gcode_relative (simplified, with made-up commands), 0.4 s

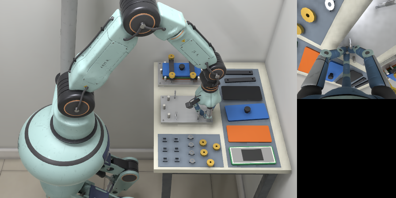R 412 66 37, 1 0 -100, -10 100 0, 3, tips 0 -7 145, 9 6 145, -9 5 146. Base. Camera 194 -843 1209, 0 64 -77, 100 -1 -1

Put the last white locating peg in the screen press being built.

G91 G1 X0.1 Y-0.2 Z-6.1 A0.0 B0.0 C0.0 S20.8
